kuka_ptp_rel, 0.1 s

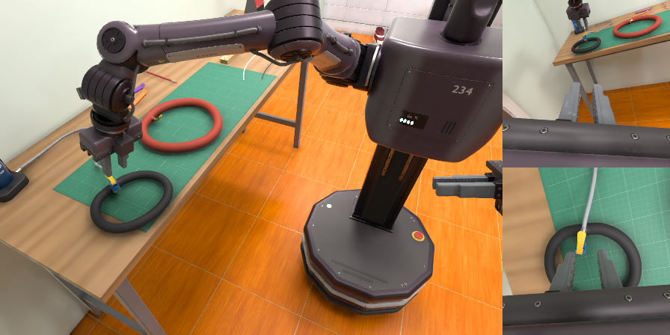R joints 125 7 112 67 57 41 104, 531 -601 97, 8 -29 -95, -98 15 -13, 28. L joints 76 76 -62 137 -24 20 -111, 399 20 187, 21 -95 -24, -91 -10 -40, 16. Torso joints 505. Camera 822 -107 564, -63 -33 -71, -44 90 -3

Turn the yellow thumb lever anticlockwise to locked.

R: PTP_REL {A1 -1.11, A2 -4.86, A3 -3.19, A4 6.52, A5 -0.91, A6 -6.36, A7 -6.36}
